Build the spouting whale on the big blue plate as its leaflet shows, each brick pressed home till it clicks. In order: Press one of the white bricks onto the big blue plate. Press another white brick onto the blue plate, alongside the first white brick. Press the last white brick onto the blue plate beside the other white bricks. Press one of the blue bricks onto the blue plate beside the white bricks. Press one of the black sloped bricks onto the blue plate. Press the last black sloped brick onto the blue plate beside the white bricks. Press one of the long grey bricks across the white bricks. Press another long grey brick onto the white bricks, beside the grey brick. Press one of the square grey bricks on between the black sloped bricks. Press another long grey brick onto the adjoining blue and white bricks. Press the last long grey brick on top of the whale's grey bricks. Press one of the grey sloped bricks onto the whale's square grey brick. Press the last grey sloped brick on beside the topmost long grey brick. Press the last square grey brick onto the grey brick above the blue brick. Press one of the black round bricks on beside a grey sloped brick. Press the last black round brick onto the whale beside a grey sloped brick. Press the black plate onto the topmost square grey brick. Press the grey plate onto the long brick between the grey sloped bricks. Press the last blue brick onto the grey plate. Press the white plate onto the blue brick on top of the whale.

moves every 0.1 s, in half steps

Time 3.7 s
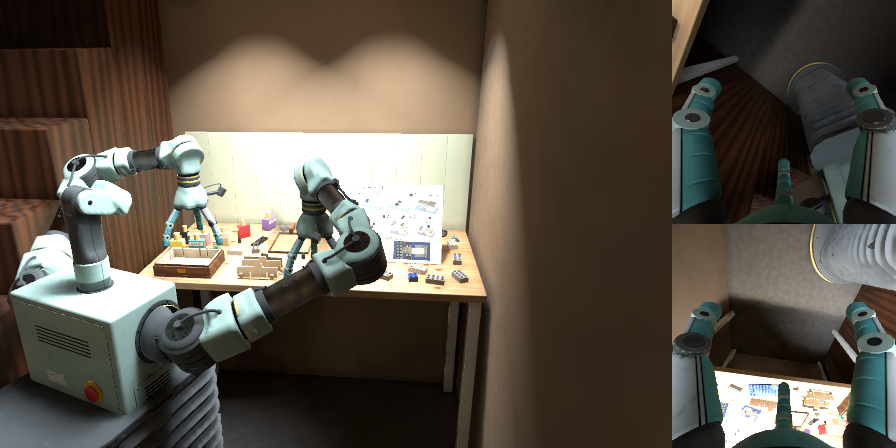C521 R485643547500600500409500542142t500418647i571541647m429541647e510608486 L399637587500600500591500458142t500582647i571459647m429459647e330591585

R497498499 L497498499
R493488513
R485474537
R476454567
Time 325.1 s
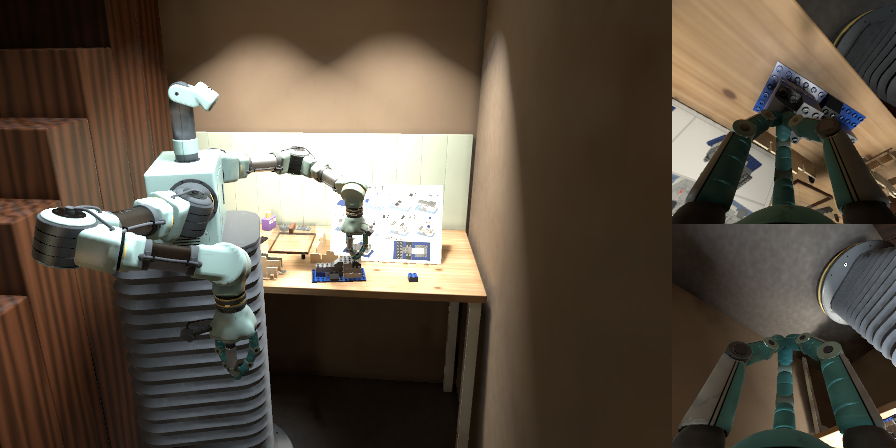C521 R448665472501600500499500600000t500493646i507505646m494505646e383585457 L513688668501600500455500411000t500505645i505497647m496496646e461612712

L499502507
Rt500504499 L498484505
L498468505
Rt500504498 L496466502
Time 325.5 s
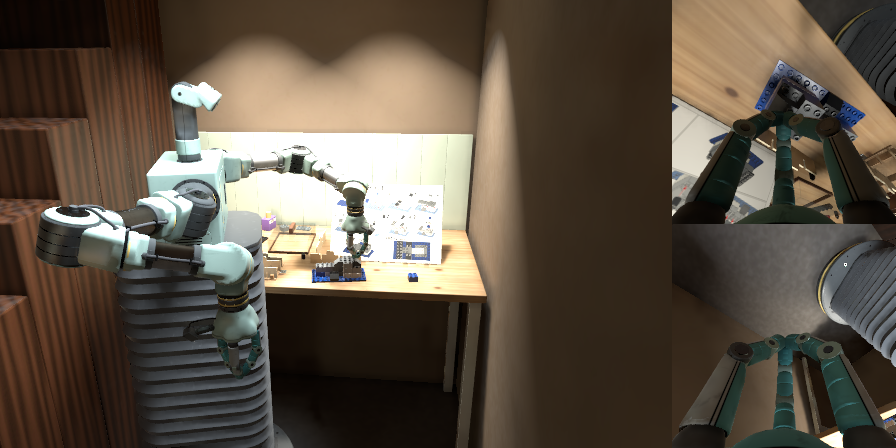C521 R449665472500600500499500600000t500494647i507505646m494505646e383585457 L514686669500600500455500411000t500505645i505497647m495497646e461611712

Lt500474481
hold
hold
hold
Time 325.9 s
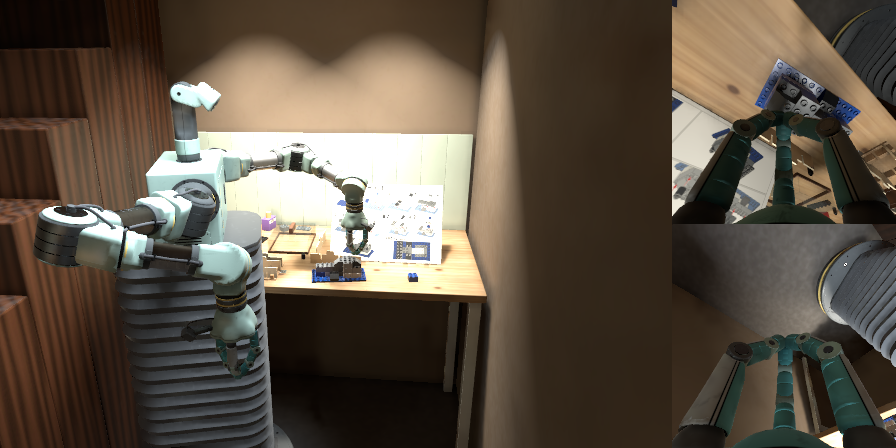C521 R448665472501600500499500600000t500494646i507505646m494505646e382585457 L513683669500600500455500411000t500505645i505497647m495497646e460609713

L499498503
Lm533520467
L496492505t500478484i469519470m530518472
L488468511500498500500t500489490i481512481m518512482
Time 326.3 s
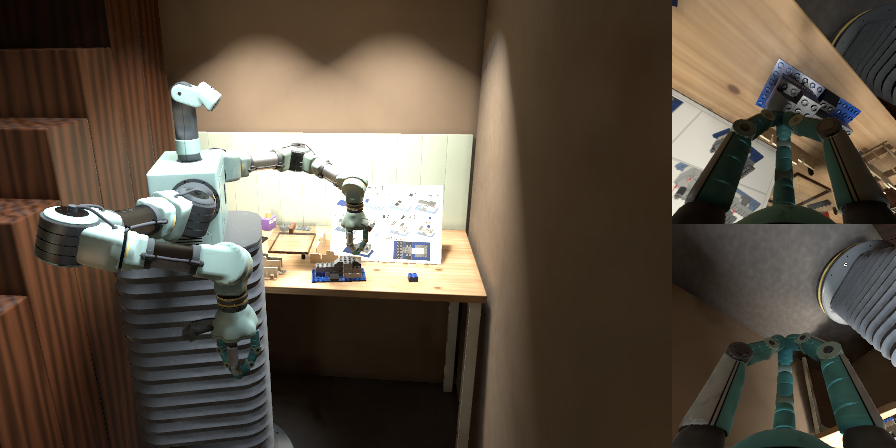C521 R448665472500600500499500600000t500494646i507505646m494505646e382585457 L513683669500600500455500411000t500506645i505497647m495497646e460609713

L474444523500490500500t500512498i505498495m494497496
L441440551500466500500t500522501i524487500m476486501
L405454578500440500500t500527503i526486502m475485503
L377474602500414500500t500518502i520489503
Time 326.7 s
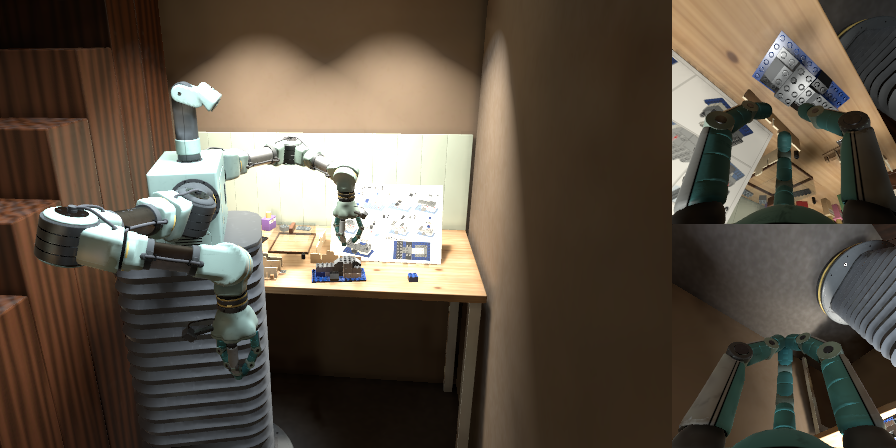C521 R448666472500600500499500600000t500494646i507505646m494505646e382585457 L504675677500600500474501403043t500531646i526487646m474486646e453604720

L367488612500396500500i508495501m492495501
L364496616500382500500
L368498614500372500500i500499500
L376498612500366500500t500499501m501500500
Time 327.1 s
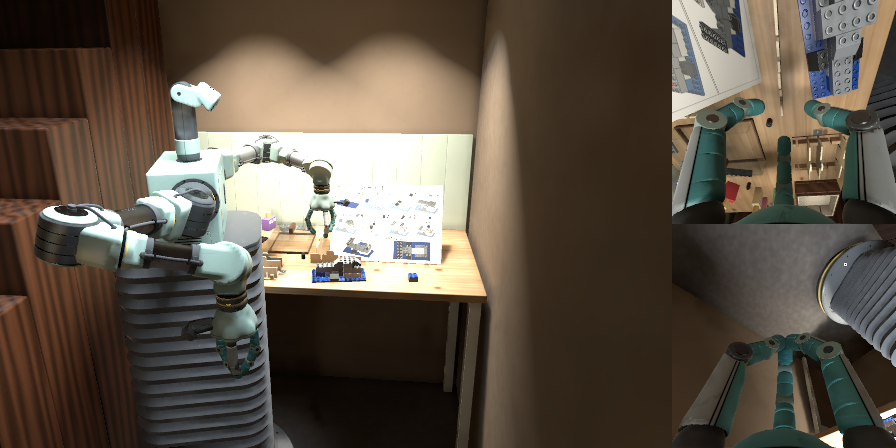C521 R448665472501600500499500600000t500494646i507505646m494505646e382585457 L482674696501600500538500408053t500535646i530484647m470483647e428606735

L385498612498364501500i499500500
L394498613499364503500i499500500
L402498616499364503500
Rt500503498 L411498619501366502500t500499500i499500500
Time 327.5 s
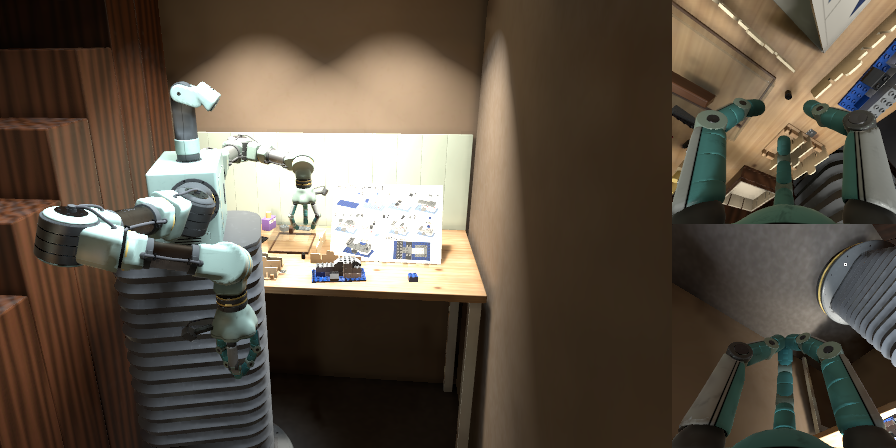C521 R448665472501600500499500600000t500494646i507505646m494505646e382585457 L465674714500600500592500460051t500534647i529484647m471483647e404606741

L417498622500364500500
L424498627500364500500
L430498633500364500500
L434498638501366502500
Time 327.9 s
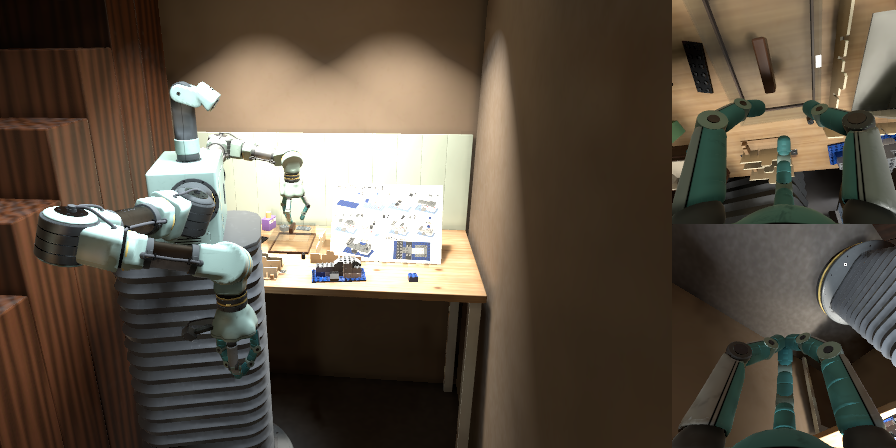C521 R448665472501600500499500600000t500493646i507505646m494505646e382585457 L453674735500600499594501535050t500533647i529484647m471483647e386604741

L440498644501366502500
L443500651501366502500
L443504658502368499500e481502499
L444516662502374499500e498506501
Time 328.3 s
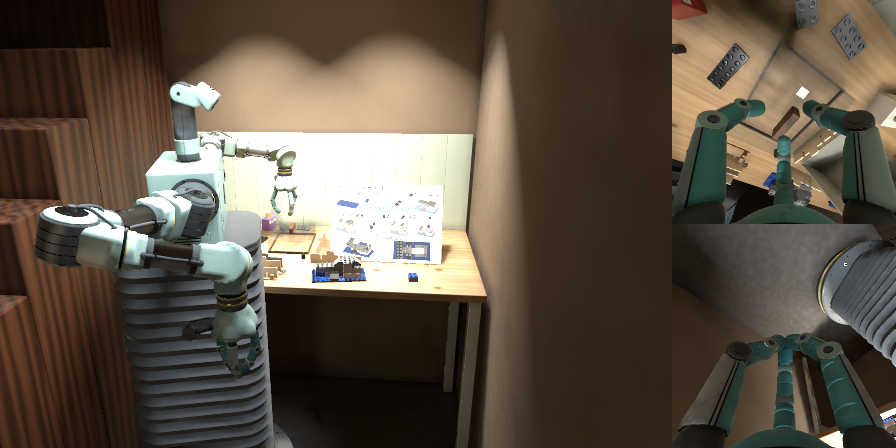C521 R448665472501600500499500600000t500493646i507505646m494505646e383585457 L444675760500600499544501590050t500533647i529484647m471483647e379603740

L445530659502384499500e517510502
L454550637503402501500
L462568610503422501500
L477574568503448501500
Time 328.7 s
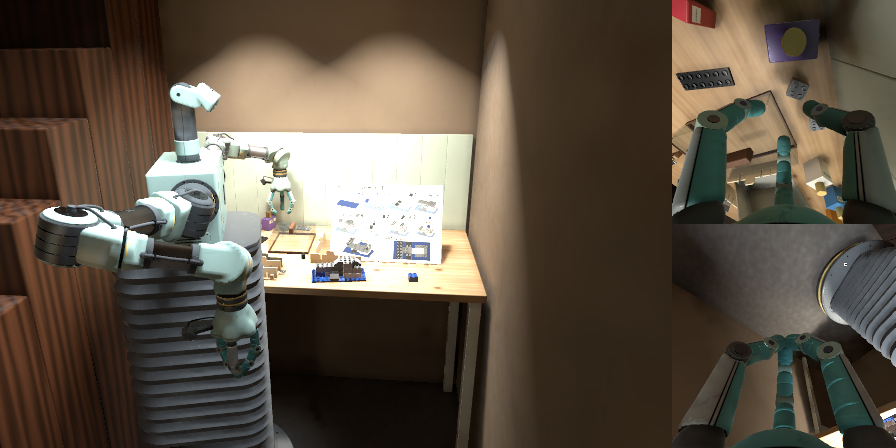C521 R448665472501600500499500600000t500493646i507505646m494505646e382586457 L437683782500600499491501600050t500533647i529484647m471483647e383605740

L487564536502470499500
L493544513
L496524502
hold
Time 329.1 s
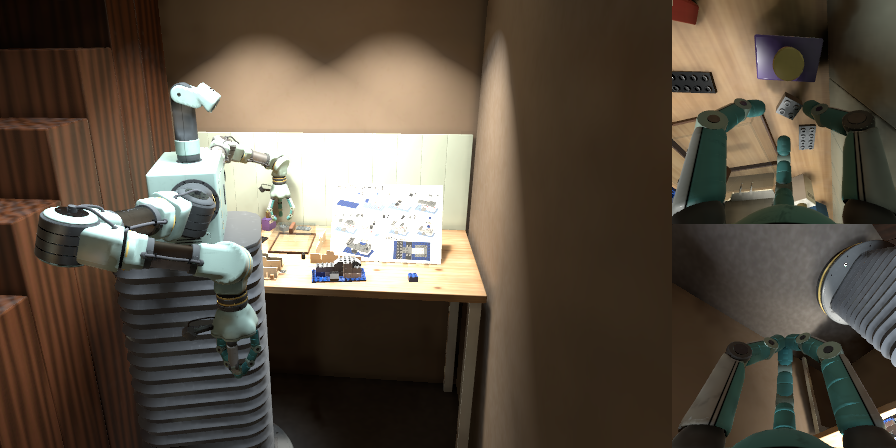C521 R448665472500600500499500600000t500493646i507505646m494505646e382586457 L436691785500600499482501598050t500533647i529484647m471483647e387607741

hold
hold
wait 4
Rm505497498 L498496496
hold
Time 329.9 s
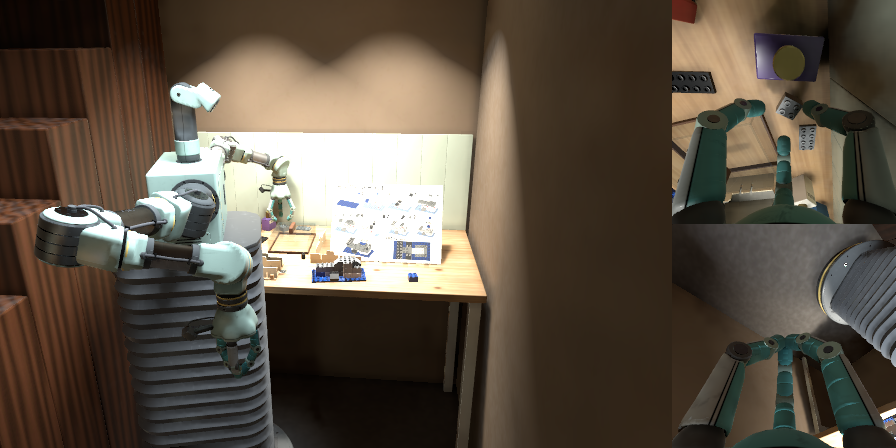C521 R448665472501600500499500600000t500493646i507505646m494505646e382586457 L436691785500600499483501598050t500533647i529484647m471483647e387607741

Rt500504499 L498496496
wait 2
Rt500504498
hold
L499502498500498500500
L498512496
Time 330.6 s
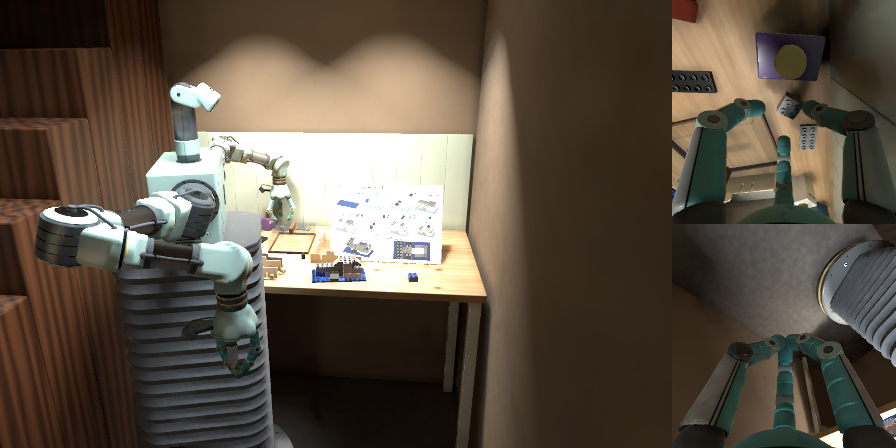C521 R448665472501600500499500600000t500494647i507505646m494505647e382586457 L436691784500600499483501598050t500533647i529484647m471483647e387607741

Ri495499498 L499524494
L499536494501498502500
Rt500503498 L500540496
L499542498
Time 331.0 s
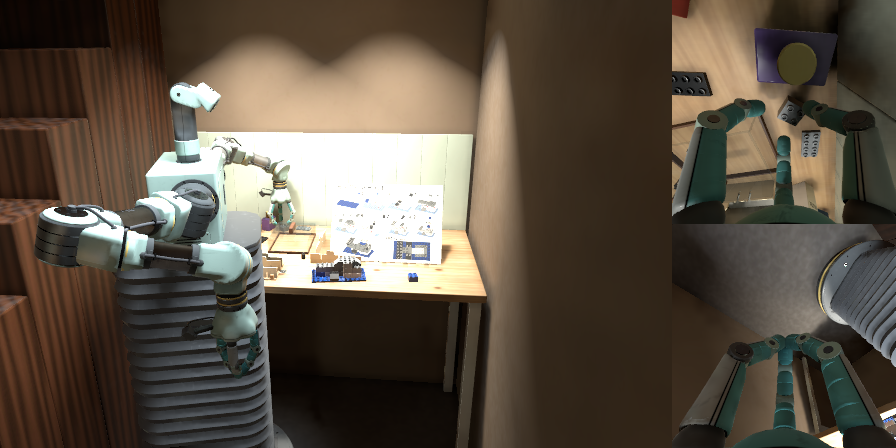C521 R448665472501600500499500600000t500494647i507505646m494505647e382586457 L436696784500600500481500598050t500533647i529484647m471483647e389608741

L499534498
L499526498
L499516498
hold
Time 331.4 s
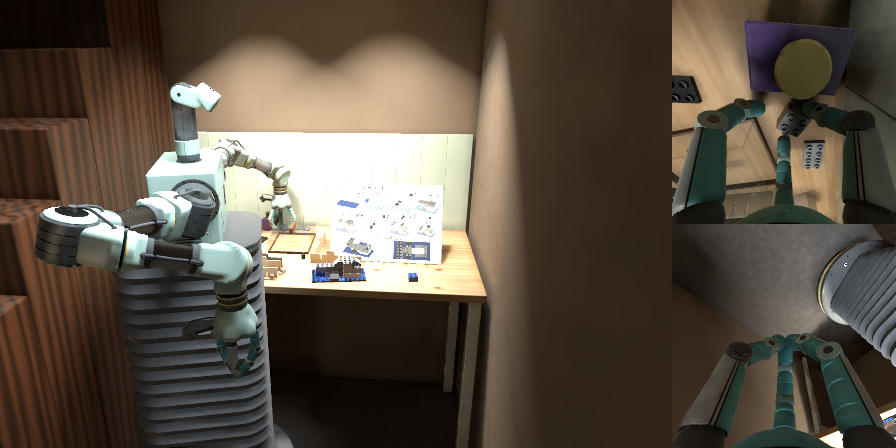C521 R448665472500600500499500600000t500493646i507505646m494505647e382586457 L436702784499600500481500598050t500533647i529484647m471483647e392610741

L497502499
hold
hold
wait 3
Lt500491500i493504500m508505500
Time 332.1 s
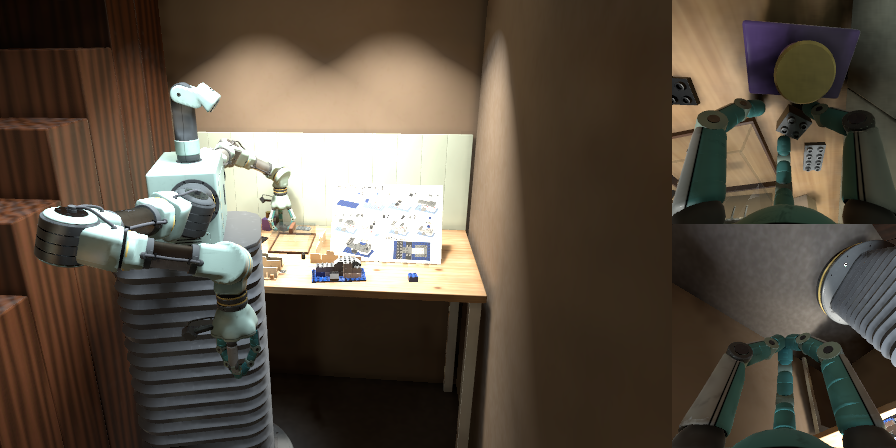C521 R448665472501600500499500600000t500493646i507505646m494505647e382586457 L436703784499600500481500598050t500533647i529484647m471483647e392610741

Lt500488500i489506500m511506500
Lt500497499i497501499m503502499
Lt500496498i494503498m506504497
Lt500495498i495503498m506505497
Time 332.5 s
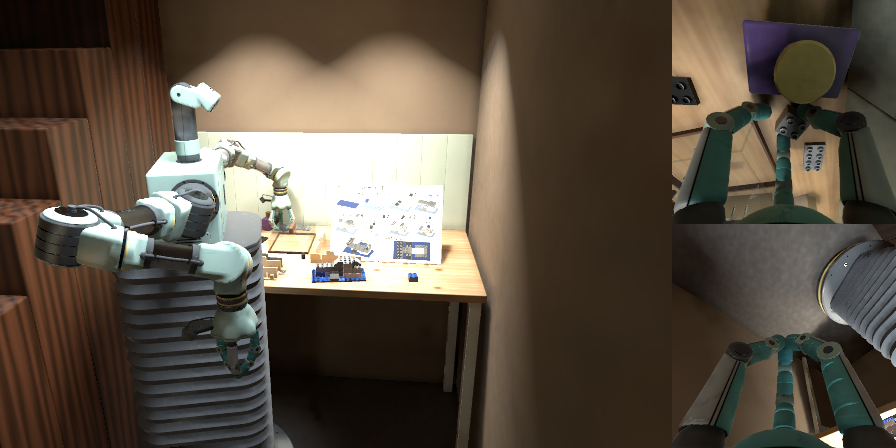C521 R448665472501600500499500600000t500493646i507505646m494505647e382586457 L436703784499600500481500598035t500526646i521488646m478486646e392610741

hold
L499494498
L499490498m504505498
L499482498
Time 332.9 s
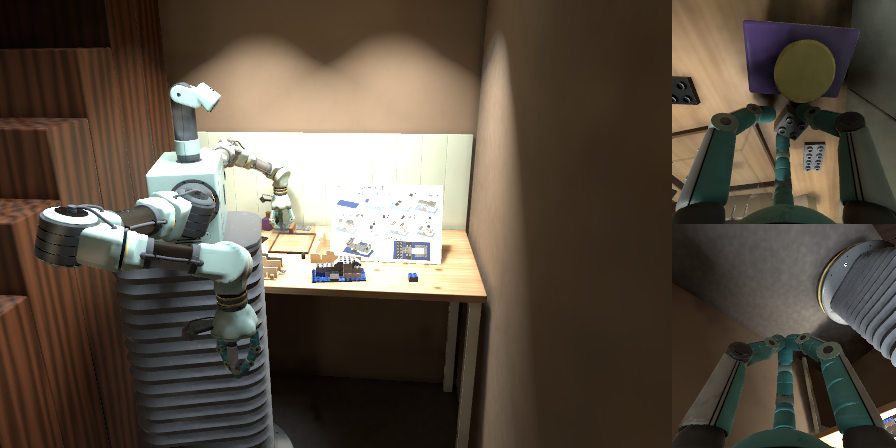C521 R448665472501600500499500600000t500493646i507505646m494505647e382586457 L436702784499600500481500598030t500524646i517491645m479486646e392610741

L497476499
L497470499
L497468499
L499472498m503506498
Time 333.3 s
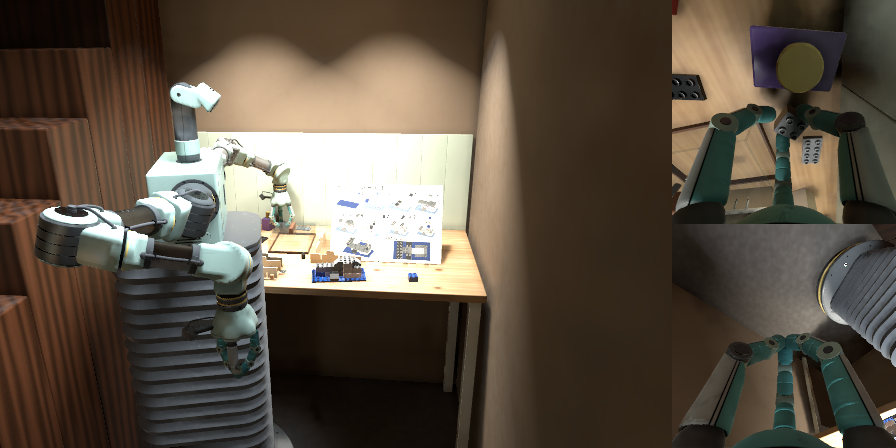C521 R448665472501600500499500600000t500493646i507505646m494505647e382586457 L436698784499600500481500598030t500524646i517491645m479486646e390609741

L499480498
hold
hold
hold
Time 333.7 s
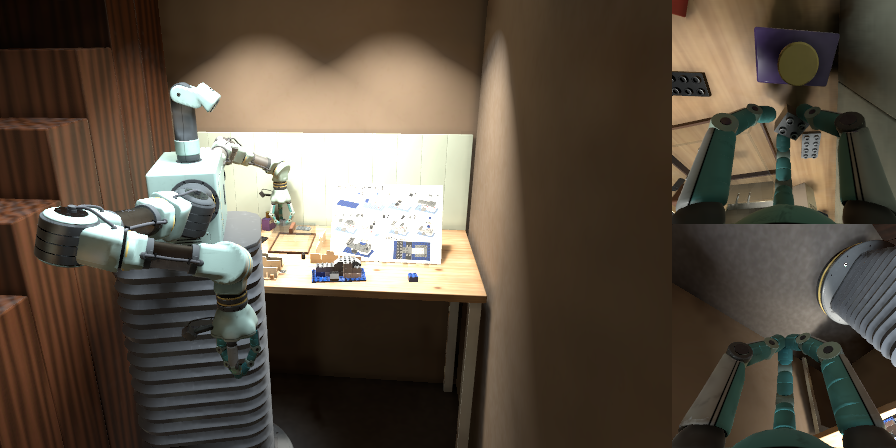C521 R448665472501600500499500600000t500493646i507505646m494505647e382586457 L436696784499600500481500598030t500524646i517491645m478487646e389608741

L500466496
L506434490
L524402467499506498500
L544390441500510500500
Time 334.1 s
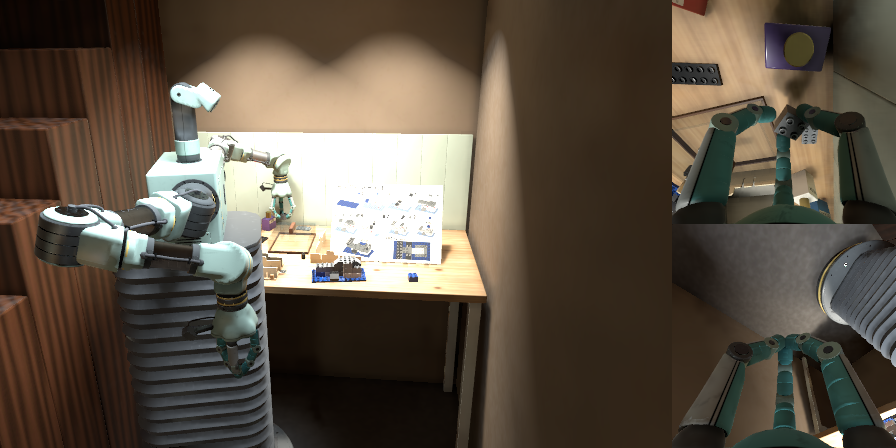C521 R448665472501600499499501600000t500493646i507505646m494505647e382586457 L438686781500600499482501598030t500524646i517491645m478487646e386606741

L567402411500516500500
L585426390502520499500
L596454376500522500500
L601474369500524500500
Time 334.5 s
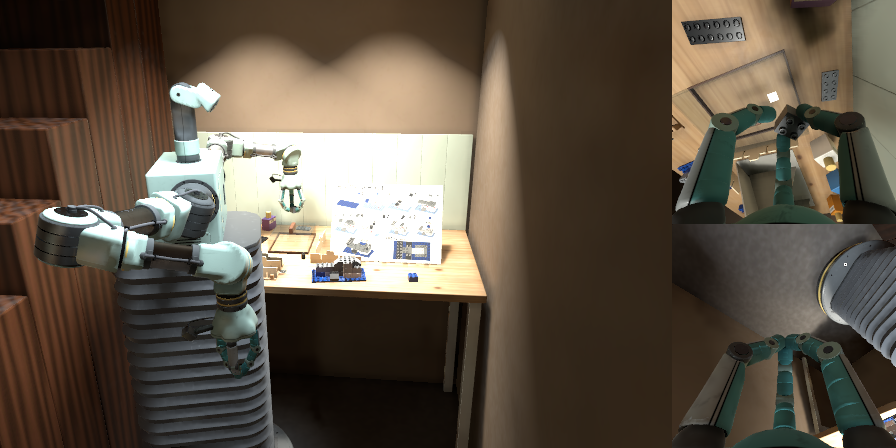C521 R448665472500600500499500600000t500493646i507505646m494505647e382586457 L452675764500600500493500600030t500524646i517491645m478487646e386605741

L598486363500526500500t500495498m503506499
L592494360499528498500
L582496354499528498500
L575498349499530498500e576510499
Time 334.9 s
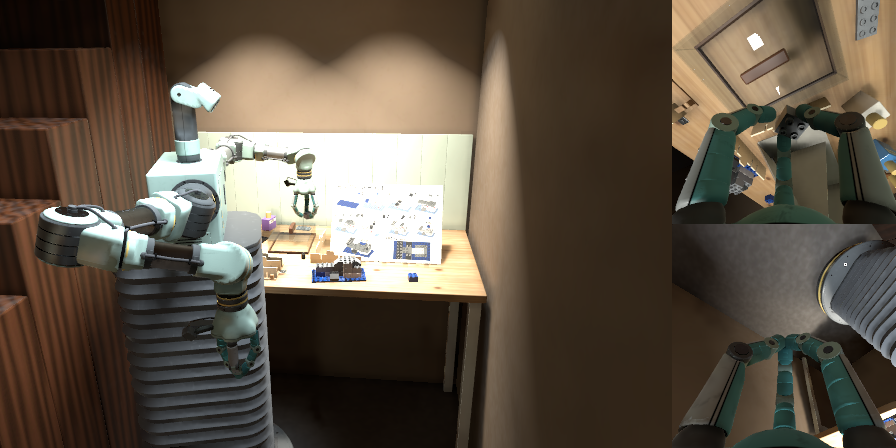C521 R448665472500600500499500600000t500493646i507505646m494505647e382586457 L467674741500600500509500600030t500524646i517491645m477487647e396607741

Rm504497497 L565498342500530500500e580508494
L554498339500530500500e581508492
L541496337498530501500e584512488
L531498333497528499500e590510483
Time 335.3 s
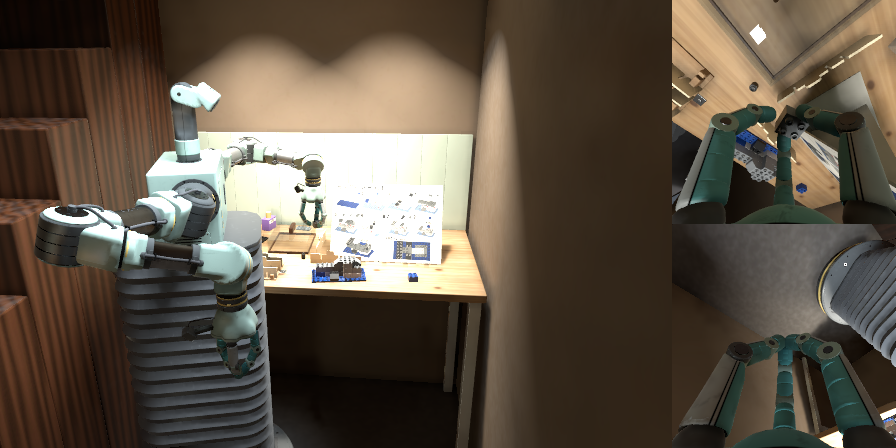C521 R448665472500600500499500600000t500494646i507505646m494505646e382585457 L476674715500600500525500597030t500524646i517491645m477487647e409609740

L522498333497526499500e593512479
L513498331499526498500e602518470
L507498332500524500500e606520465
L505502335500522500500e614522454
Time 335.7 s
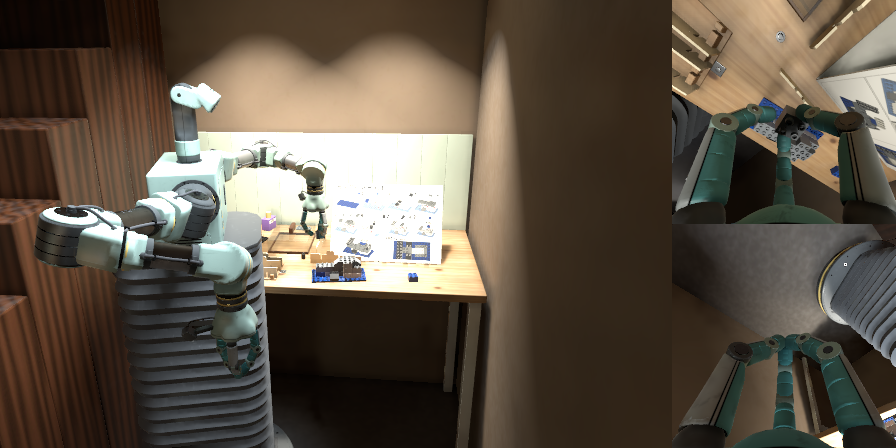C521 R448665472500600500499500600000t500494646i507505646m494505646e382586457 L479674687501600500539499592030t500524646i517491645m477487647e425611736

L504518351498518501500
L503534377497514499500t500496499m505506498
L501546419
L498548456
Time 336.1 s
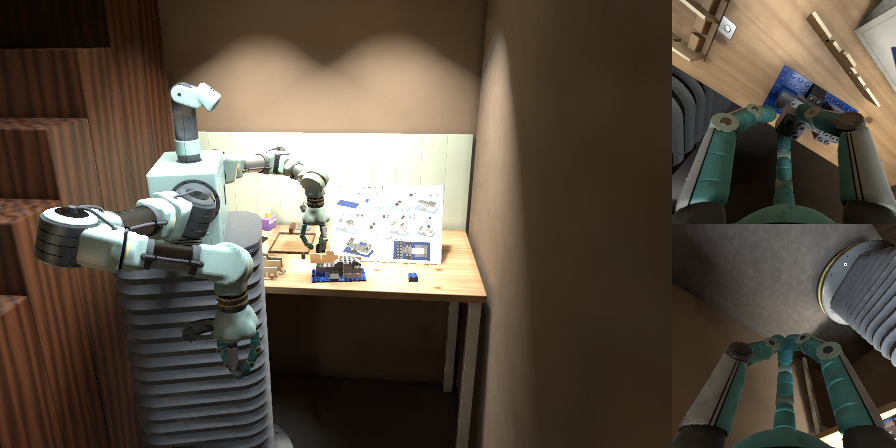C521 R449666472500600500499500600000t500494646i507505646m494505646e382586457 L480680668501600500546500589030t500524646i517491645m477487647e441616728

L497538486500502500500
L498522496
L498510501
hold
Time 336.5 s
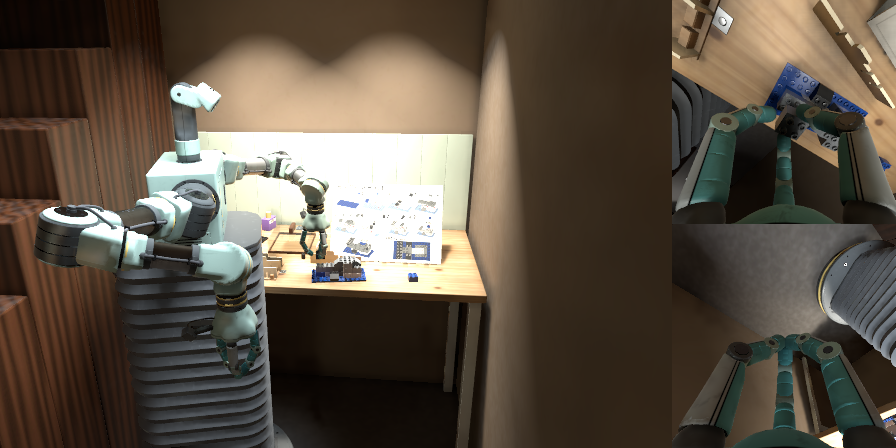C521 R448665472501600500499500600000t500494646i507505646m494505646e382586457 L480684667500600500546500589030t500524646i517491645m478487647e442619726

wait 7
L499498503
hold
L497498504
hold
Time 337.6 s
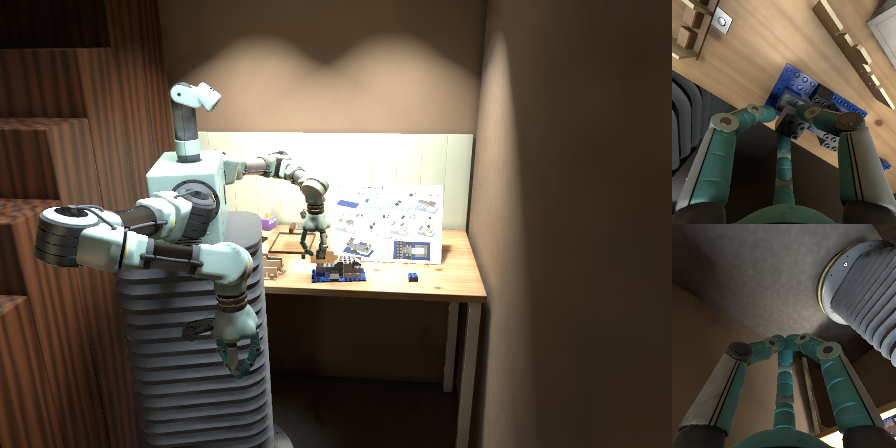C521 R448665472500600500499500600000t500494646i507505646m494505646e382586457 L480684667500600500546500589030t500524646i517491645m478487647e442619726

hold
hold
L496504502
L496510505500502500500
L496516505
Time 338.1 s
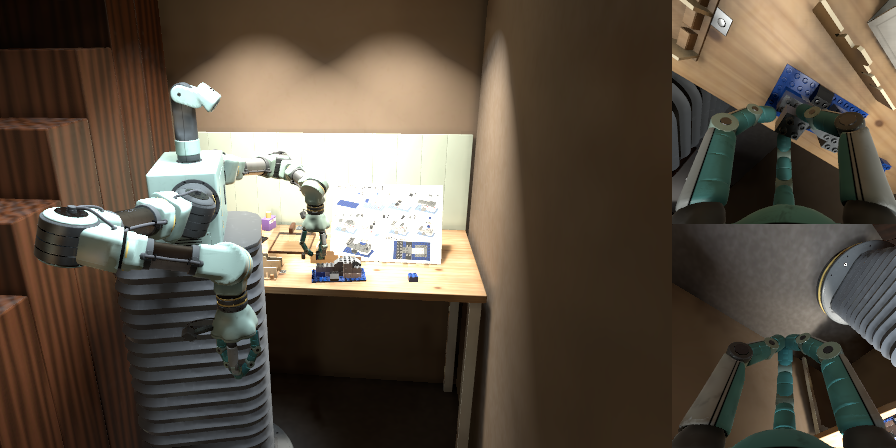C521 R448665472500600500499500600000t500494646i507505646m494505646e382586457 L480685668500600500546500589030t500524646i517491645m478487647e442620727

L497520504
L496522502
L498522501
L498518501
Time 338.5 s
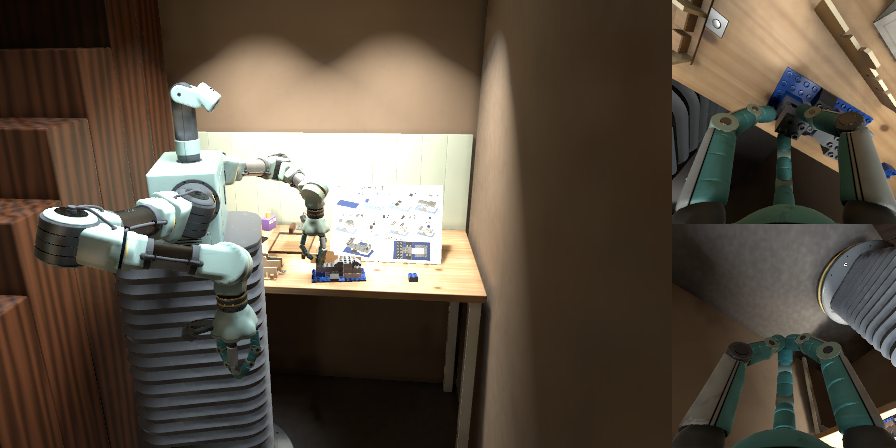C521 R448665472500600500499500600000t500494646i507505646m494505646e382586457 L480688668500600500547500588030t500524646i517491645m478487647e441622726

L498512501499500498500
L496510502
L496508502
L498504501
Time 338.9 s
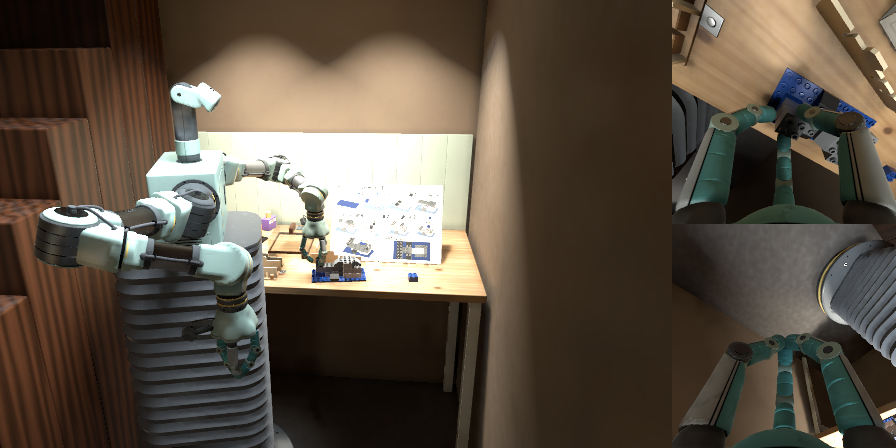C521 R448665472500600500499500600000t500494646i507505646m494505646e382586457 L480690668501600500547500588030t500524646i517491645m478487647e441623726

hold
L499500503
hold
L496500502
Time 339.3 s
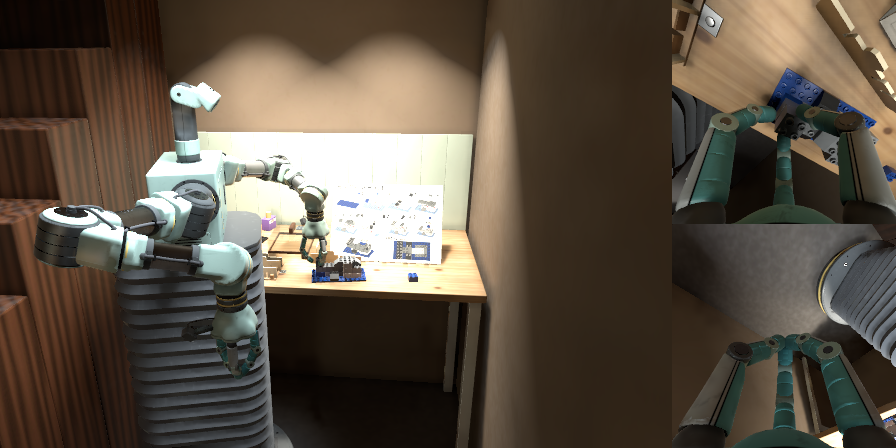C521 R448665472501600500499500600000t500494646i507505646m494505646e382586457 L480691668501600500547500588030t500524646i517491645m478487647e441623726

L494500501
L495500498
L496500497
L500500496
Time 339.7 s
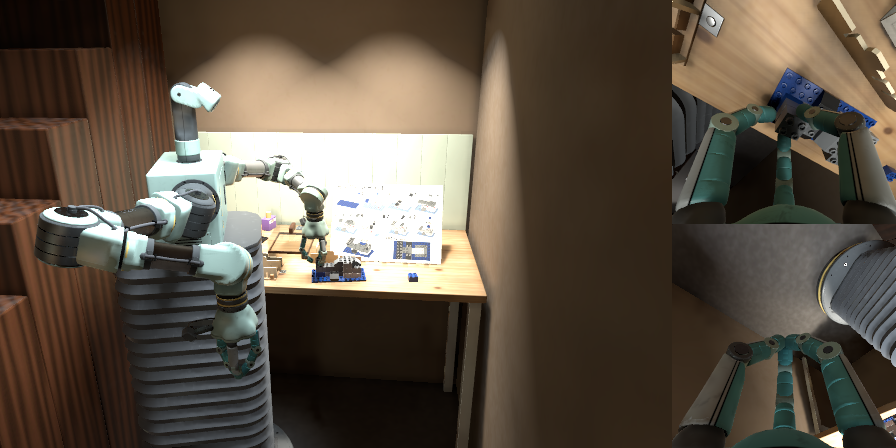C521 R448665472500600500499500600000t500494646i507505646m494505646e382586457 L479691668501600500547500588030t500524646i517491645m478487647e441623726

L502500499
hold
L497500504
hold
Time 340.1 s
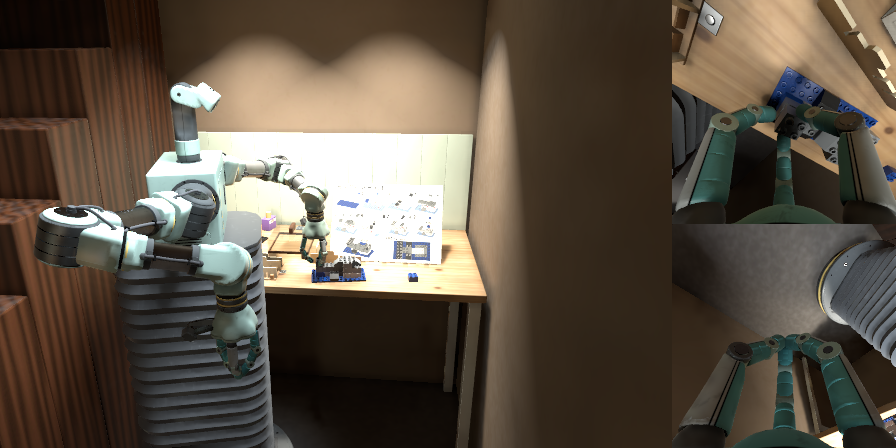C521 R448665472500600500499500600000t500494646i507505646m494505646e382586457 L480691668501600500547500588030t500524646i517491645m478487647e441623726

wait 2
Lt500497499m504505498
L496496502t500499500m501502500
Lt500501500i501500500m499500500
L498492501t500502500i502499500m498499500
L498486501t500503500i503498500m498499500
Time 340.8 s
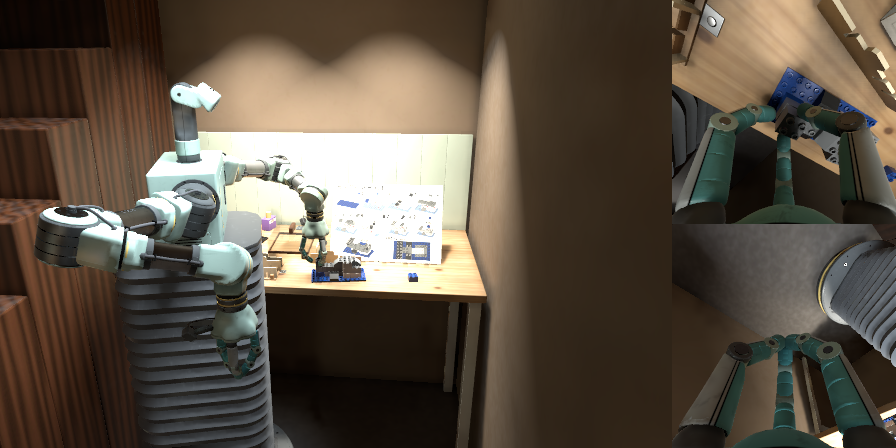C521 R448665472500600500499500600000t500494646i507505646m494505646e382586457 L479691668501600500547500588033t500526647i517490645m476486647e441623726

L498478501
L498470501i503498501
L498466501i504498501
L498472501i504498502
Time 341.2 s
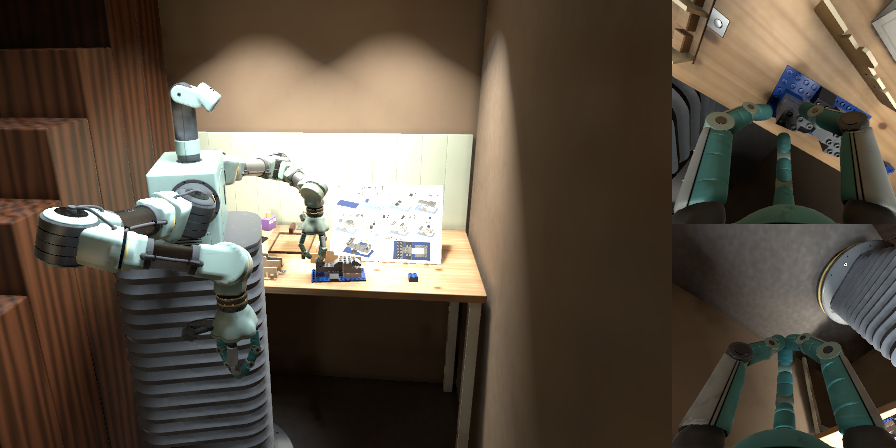C521 R448665472500600500499500600000t500494646i507505646m494505646e382586457 L479686668501600500547500588038t500528647i522488645m475485647e441621727

Rt500504498 Li503498501
hold
Li501499500
Li501499500
hold
Lt500494499i496502500m505503499
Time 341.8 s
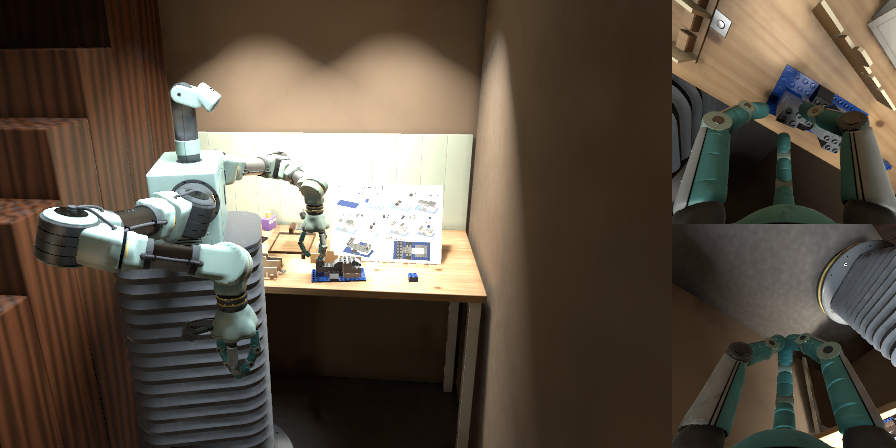C521 R448665472500600500499500600000t500494646i507505646m494505646e382586457 L479685668501600500547500588040t500528647i524486646m475485647e441620727

L501498502t500494499i496502500
L503498501t500495500i496502500m505503499
L504498500t500496500i496502500m504503500
Lt500496500i496502500m504503500
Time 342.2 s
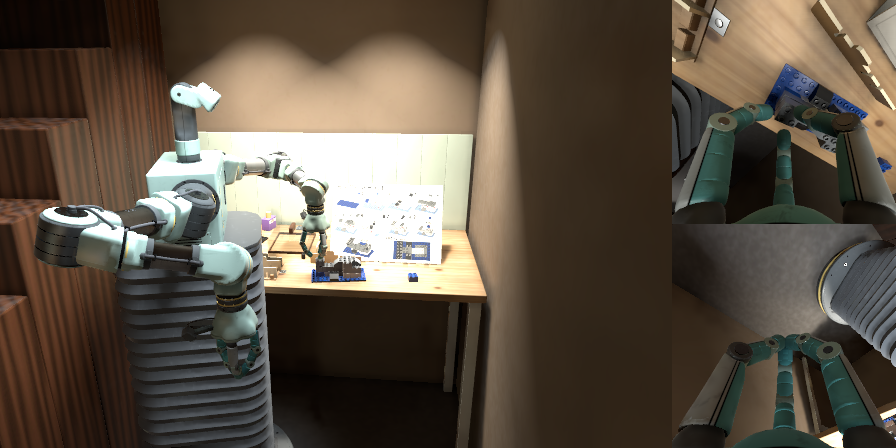C521 R448665472500600500499500600000t500494646i507505646m494505646e382586457 L480685668501600500547500588027t500521646i519489646m481489646e441620727

L503500501t500496500i496502500m504502500
L503500501t500496500i496503500m504502500
L503500501t500496500i496503500m504502500
L503498501t500496500i496503500m504502500
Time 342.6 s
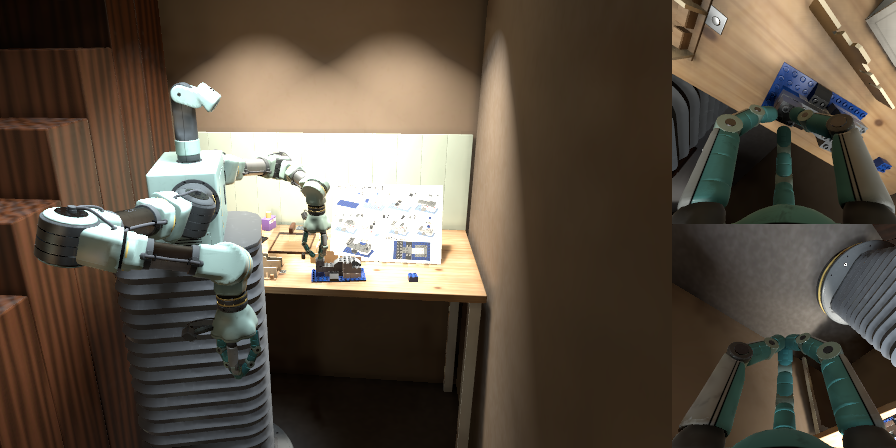C521 R448665472500600500499500600000t500494646i507505646m494505646e382586457 L481685668501600500547500588016t500515646i514492647m486492647e442620726

L503498501t500496500i496502500m504503500
L503498501t500496500i496502500m504503500
L503498501t500496500i496502500m504503500
L504498500t500496500i496503500m505502500
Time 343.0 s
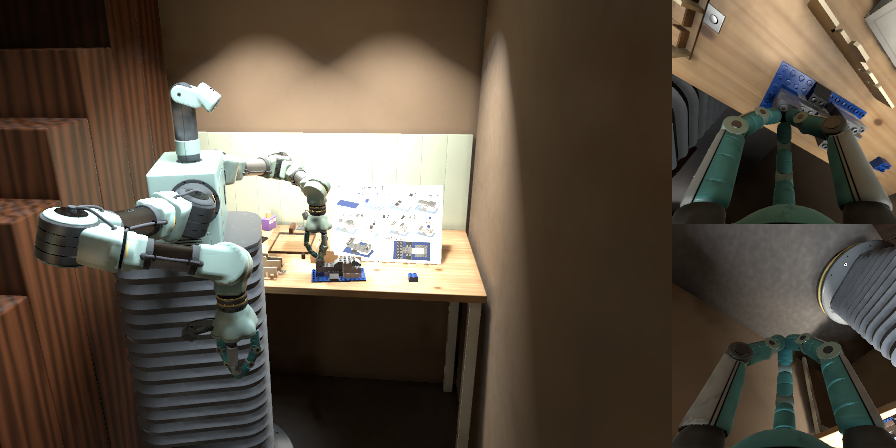C521 R448665472500600500499500600000t500494646i507505646m494505646e382586457 L482685668501600500547500588006t500510646i510494647m490495647e442620726

Lt500496500i495503500m505502500
L503502501t500496500i495503500m505503500
L501508502t500496501i495502500
L498514501t500497498i495503497m505503497
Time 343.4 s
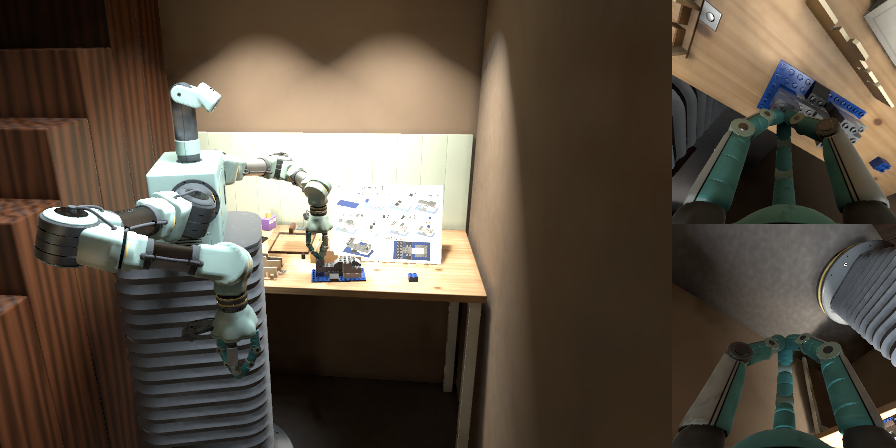C521 R448665472500600500499500600000t500494646i507505646m494505646e382586457 L483686668501600500547500588000t500508648i507496648m493496648e443620726

L498520501t500495497i493504496m507504496
L498524501t500494497i493504496m508504496
L496526502t500490496i488507493m513507493
L498526501t500480488i475514482m525514481
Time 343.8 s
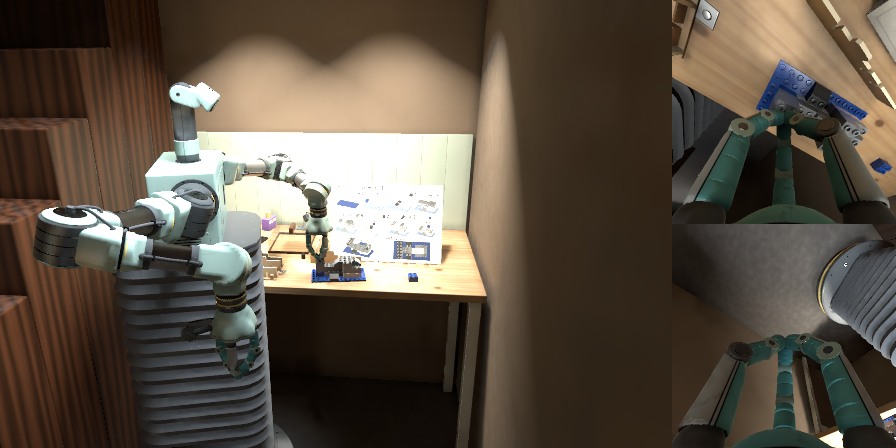C521 R448665472501600500499500600000t500494646i507505646m494505646e382586457 L483687668502600500547499588000t500506647i506497647m495497647e443621726

L498530501t500471480i465520468m535520467
Lt500471479i465520466m535521465
L496528500t500472480m534521466
L496522500
L496510500
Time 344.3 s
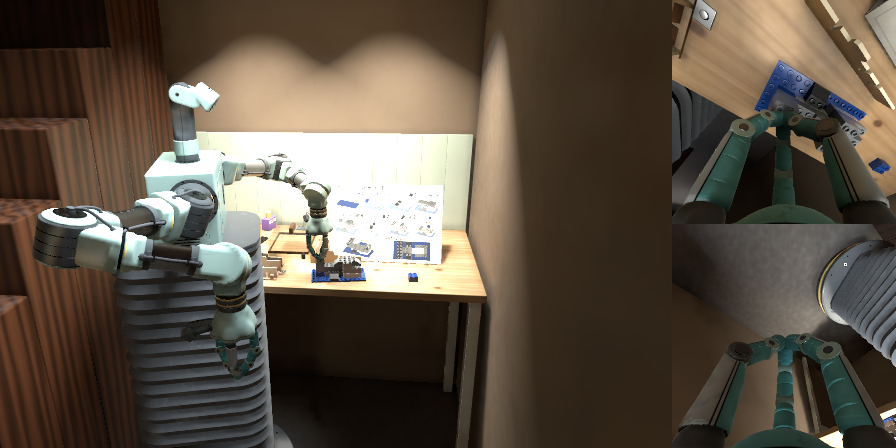C521 R448665472501600500499500600000t500494646i507505646m494505646e383586457 L483687668502600500547499588000t500505645i505497646m496496647e443622726

L496496500
L495476498
L495468498
L496468500
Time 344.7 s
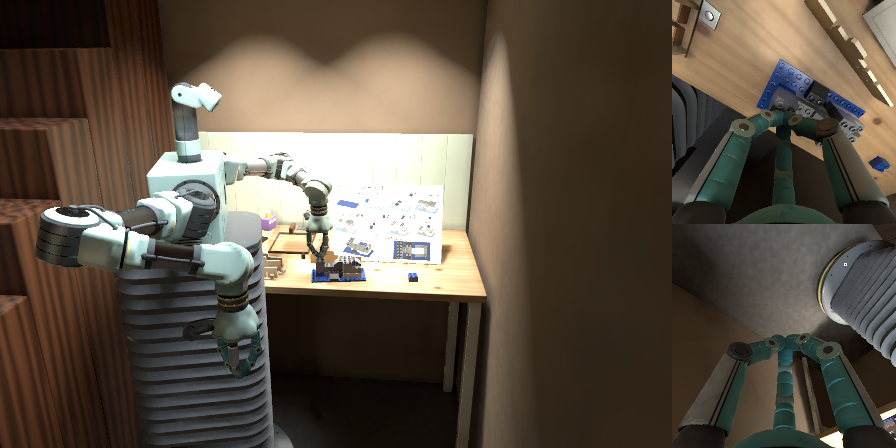C521 R449665472500600500499500600000t500494646i507505646m494505646e382586457 L483685668501600500547500588000t500505646i505497647m495497647e443621726

hold
hold
hold
hold
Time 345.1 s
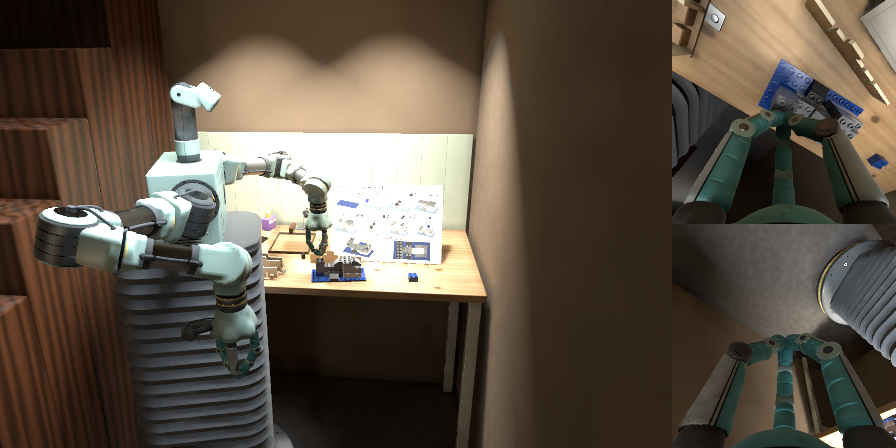C521 R448665472501600500499500600000t500494646i507505646m494505646e382586457 L482683668501600500547500588000t500505646i505497647m495497647e443619726

hold
Lt500478484i471517474m529517474
L495486507t500482487i475515478m525515478
L489464522500502500500t500496494i491507490m510505490
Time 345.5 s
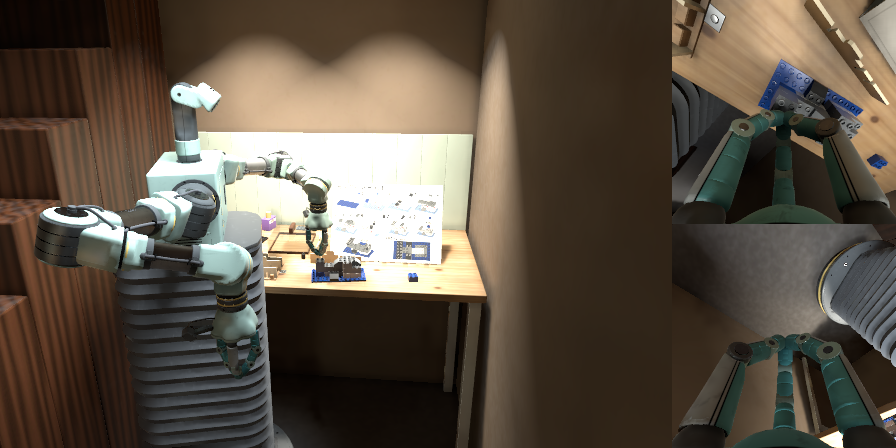C521 R448665472500600500499500600000t500494646i507505646m494505646e382586457 L482683668501600500547500588000t500506646i506497646m495497647e443619726

L475462551500508500500t500514499i510495498m490494498
L456480593498520501500t500519501i517491501m483490501
L438508624498532501500
Rt500503498 L432526646500540500500
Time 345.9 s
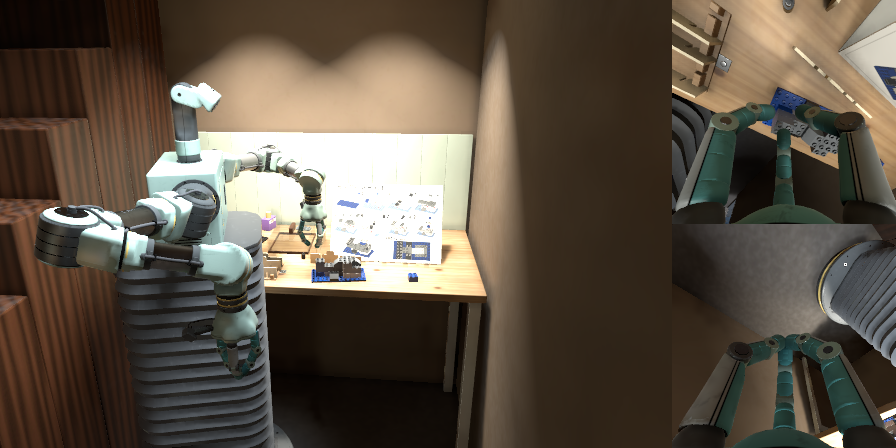C521 R448665472500600500499500600000t500494646i507505646m494505646e382586457 L476680682500600499557501582030t500524646i520490646m480488646e431615733

L431534644500542500500t500502501
L438534632500536500500i501499500m499500500
L450536603500526500500t500499500
L467538567502516499500i499500500
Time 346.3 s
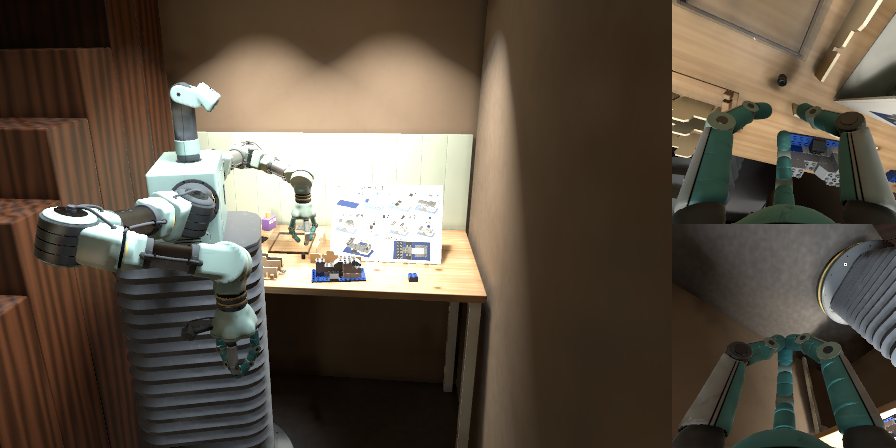C521 R448665472501600500499500600000t500493646i507505646m494505646e382586457 L466686703500600499571501570034t500525647i522488647m478488647e409612740

L482536534
L492526515i499500500m501500500
Lt500499500i499500500
hold
